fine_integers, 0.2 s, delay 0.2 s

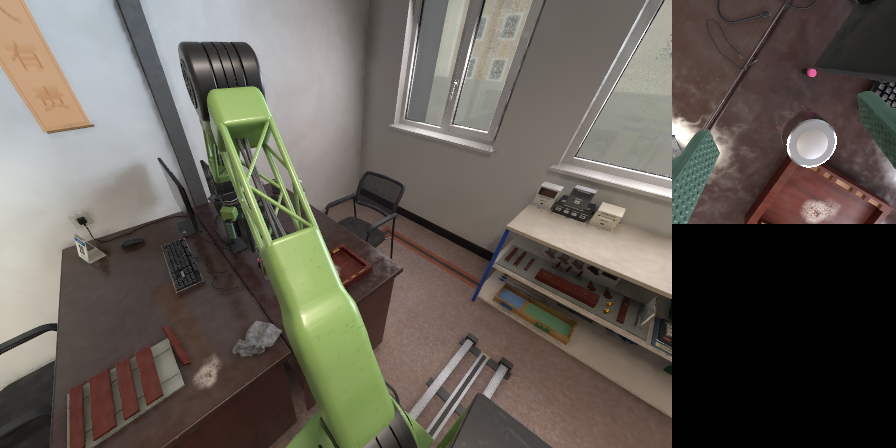R 903 -176 361, 24 -6 -97, 69 -69 21, 104. Base. Camera 2 132 979, 58 -58 -58, -71 -71 0
90312,-17627,36076,27473,11571,2969,10400,0,0,0

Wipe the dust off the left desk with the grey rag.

84060,-14388,29555,23051,17573,2881,10400,-8,-3,-1
